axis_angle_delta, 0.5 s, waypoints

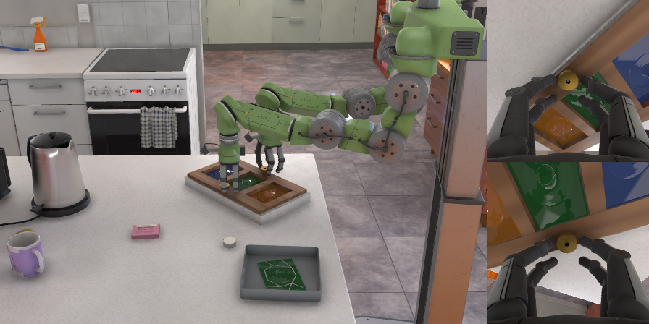R 489 -32 62, 0 0 -100, 60 -80 0, 37, tips 18 -27 147, 18 26 147, -18 26 146, -18 -26 146. L 594 121 64, 0 0 -100, 16 -99 0, 36, tips 18 26 147, 18 -26 147, -18 -26 146, -18 26 146. Base. Camera 229 1769 918, 17 -89 -42, -98 -19 -1

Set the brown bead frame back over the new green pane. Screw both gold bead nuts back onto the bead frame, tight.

right position: -0.3 0.4 0.1; rotation: -0.02 0.00 -1.00 14.5; gripper: 2.4; thumb: 0.0 0.6 -0.1; index: 0.0 -0.6 0.0; middle: 0.0 -0.5 0.0; ring: 0.0 0.4 0.0
left position: -0.1 0.5 -0.1; rotation: 0.00 0.01 -1.00 14.4; gripper: 1.1; thumb: 0.0 -0.7 -0.1; index: 0.0 0.9 -0.2; middle: 0.0 0.7 -0.1; ring: 0.0 -0.7 -0.1
base: 0.0 0.0 0.0
